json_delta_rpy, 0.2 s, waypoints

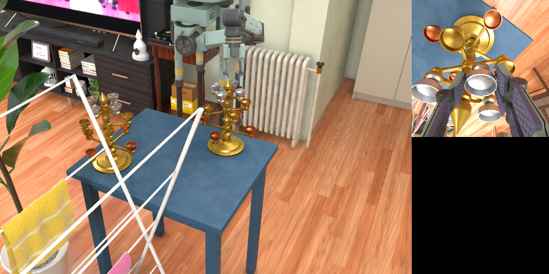R 600 420 277, 26 16 -95, -54 84 -1, 40. Base. Camera 2013 1039 1044, -73 -39 -56, -47 88 0

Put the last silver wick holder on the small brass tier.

{"arm": {"rotation": {"roll": 0.5, "pitch": 0.2, "yaw": 0.0}, "grip": 0.46}, "base": {"forward": 0.0, "left": -0.4, "turn_left": 0.0}}
